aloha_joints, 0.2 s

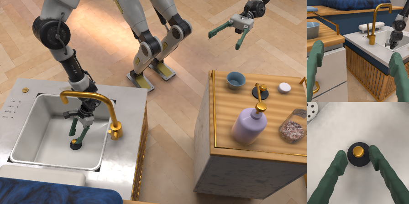R joints 55 49 -91 59 -17 -45 0, 273 -683 68, 3 -59 -81, -100 -6 1, 42. L joints 67 45 -76 96 -6 32 -153, 485 47 433, 15 -99 -7, -98 -14 -14, 124. Torso joints 268. Camera 943 -703 1191, -44 34 -83, 62 78 -1
[1.168, 0.784, -1.334, 1.667, -0.111, 0.550, -2.669, 1.00, 0.952, 0.861, -1.595, 1.024, -0.291, -0.778, -0.003, 0.34, 0.268]

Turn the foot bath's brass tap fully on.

[1.168, 0.783, -1.334, 1.665, -0.111, 0.551, -2.669, 1.00, 0.975, 0.981, -1.580, 1.273, -0.379, -0.853, 0.045, 0.02, 0.269]
